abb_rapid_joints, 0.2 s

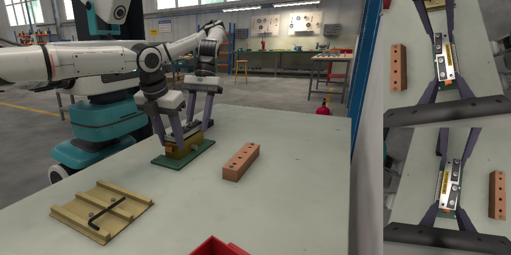R joints 101 45 -95 114 -74 71 -24, 405 -89 860, -1 34 -94, 100 2 0, 48. L joints 117 36 -112 113 -65 58 -21, 402 49 868, 0 -34 -94, -100 -2 0, 48. Torso joints 237. Base. Camera 819 -623 1137, -52 79 -33, 84 54 -3
T_ROB_R: MoveAbsJ [101.1,45.3,-95.3,114.1,-73.9,71.2,-24.0], vmax, fine, tool0;
T_ROB_R: g_MoveTo 47.9;
T_ROB_L: MoveAbsJ [116.6,36.0,-111.9,113.1,-64.8,58.2,-20.9], vmax, fine, tool0;
T_ROB_L: g_MoveTo 47.9;
Set_torso [237.2];
Set_base [0.0,0.0,0.0];

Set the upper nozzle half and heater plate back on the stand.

T_ROB_R: MoveAbsJ [101.0,45.5,-95.1,114.2,-73.7,70.9,-24.2], vmax, fine, tool0;
T_ROB_R: g_MoveTo 45.9;
T_ROB_L: MoveAbsJ [116.2,36.1,-112.3,113.3,-65.4,57.7,-20.9], vmax, fine, tool0;
T_ROB_L: g_MoveTo 45.9;
Set_base [0.0,0.1,0.0];
